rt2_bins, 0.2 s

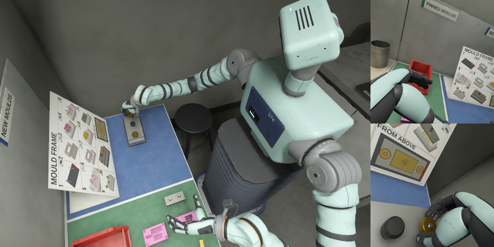R 523 -377 863, -1 -1 -100, 74 -68 0, 29, tips 13 19 105, 21 60 106, 6 60 105. L 439 165 1028, 21 -87 -44, -94 -30 15, 81, tips 13 10 103, 18 -89 104, 3 -89 105. Base. Camera 512 307 1682, -23 -54 -81, -94 34 4

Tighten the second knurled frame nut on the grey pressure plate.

0 127 128 128 128 129 209 146 128 128 128 128 128 128 128 128 128 128 128 128 128 128 128 0 128 128 128 128 128 128 128 128 128 128 128 128
